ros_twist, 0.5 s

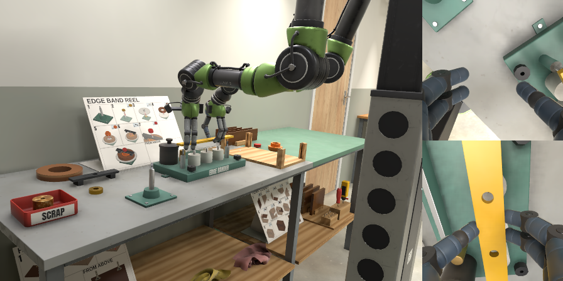R 557 -34 125, 0 3 -100, -100 0 0, 23, tips 0 -22 145, 12 19 145, -12 19 145. L 470 191 148, 0 0 -100, 77 -64 0, 53, tips 0 36 145, 12 -35 146, -12 -34 146. Base. Camera -315 981 380, 64 -74 -19, -75 -66 5

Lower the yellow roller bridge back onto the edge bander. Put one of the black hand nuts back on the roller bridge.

right_twist: {linear: {x: -0.001, y: -0.003, z: -0.002}, angular: {x: 0.00, y: 0.00, z: 0.00}}
right_gripper: {position: 0.008}
right_thumb: {thumb_x: 0.000, thumb_y: 0.000, thumb_z: 0.000}
right_index: {index_x: 0.000, index_y: 0.000, index_z: 0.000}
right_middle: {middle_x: 0.000, middle_y: 0.000, middle_z: 0.000}
left_twist: {linear: {x: 0.000, y: -0.002, z: 0.001}, angular: {x: 0.00, y: 0.00, z: 0.00}}
left_gripper: {position: 0.054}
left_thumb: {thumb_x: 0.000, thumb_y: 0.000, thumb_z: 0.000}
left_index: {index_x: 0.000, index_y: 0.000, index_z: 0.000}
left_middle: {middle_x: 0.000, middle_y: 0.000, middle_z: 0.000}
cmd_vel: {linear: {x: 0.000, y: 0.000}, angular: {z: 0.000}}
